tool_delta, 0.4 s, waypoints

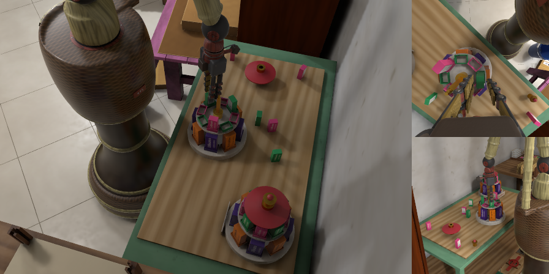R 19 1014 853, -4 100 -4, -48 2 88, 34. Base. Camera 1986, 0 84 54, 100 0 0

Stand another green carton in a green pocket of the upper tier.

R489469419499499505500 B500500500
